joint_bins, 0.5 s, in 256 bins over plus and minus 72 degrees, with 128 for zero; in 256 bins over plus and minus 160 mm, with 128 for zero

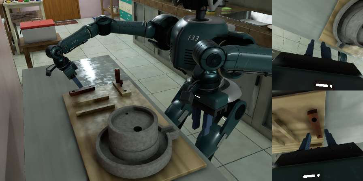R joints 100 41 -118 60 -64 100 -162, 494 -358 72, -42 3 -91, -6 -100 0, 46. L joints 138 69 -124 100 -73 100 28, 413 397 224, -1 1 -100, 2 -100 -1, 23. Torso joints 257. Base. Camera 840 755 637, -47 -74 -48, -84 54 -3

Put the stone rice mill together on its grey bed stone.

122 128 128 128 126 122 128 107 128 128 128 128 128 128 128 54 128 128 128 128
